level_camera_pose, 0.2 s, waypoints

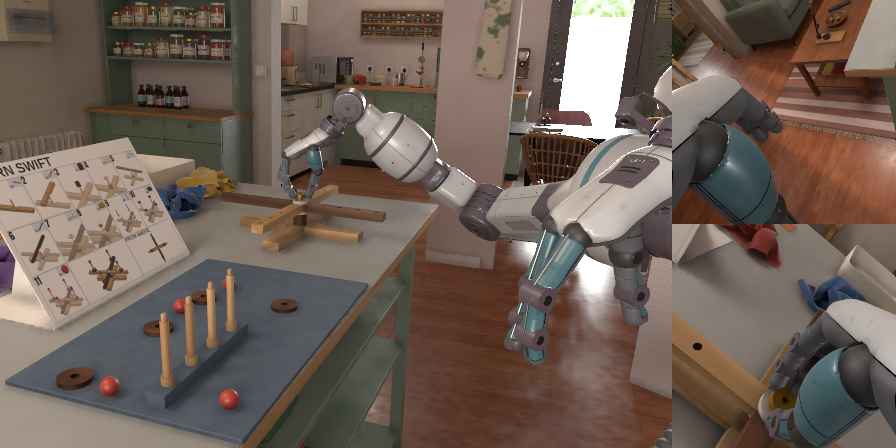R -81 367 1534, 0 100 -1, -98 0 20, 20, tips 21 38 153, 34 78 155, 9 79 154. L 236 242 514, 0 100 0, 90 0 44, 119, tips 21 14 152, 30 -130 154, 6 -130 154. Base. Camera 1331, 1 28 96, 100 -3 0
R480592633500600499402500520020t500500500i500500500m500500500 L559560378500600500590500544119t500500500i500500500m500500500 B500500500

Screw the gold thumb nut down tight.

R480592634500600499422500563005t501512497i499494498m500494498 L559560379
